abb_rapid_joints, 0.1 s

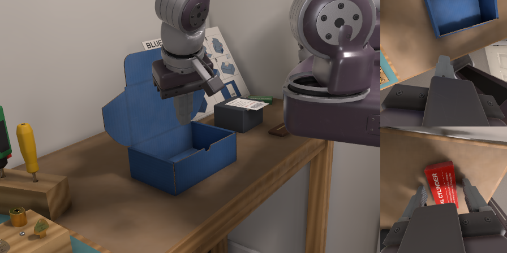R joints 61 60 5 104 -1 12 22, 245 -525 868, 0 0 -100, -99 -13 0, 74. L joints 24 -19 55 119 53 31 -112, 312 200 1058, 24 -34 -91, -65 -75 11, 0. Torso joints 811. Base. Camera -53 818 1300, 46 -82 -35, -88 -48 -5
T_ROB_R: MoveAbsJ [61.1,60.0,4.8,103.6,-0.5,11.9,22.0], vmax, fine, tool0;
T_ROB_R: g_MoveTo 73.7;
T_ROB_L: MoveAbsJ [24.1,-18.9,55.1,119.0,53.4,30.7,-111.6], vmax, fine, tool0;
T_ROB_L: g_MoveTo 0.0;
Set_torso [810.9];
Set_base [0.0,0.0,0.0];

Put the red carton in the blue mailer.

T_ROB_R: MoveAbsJ [61.1,60.0,5.1,103.7,-0.4,11.0,21.9], vmax, fine, tool0;
T_ROB_R: g_MoveTo 70.7;
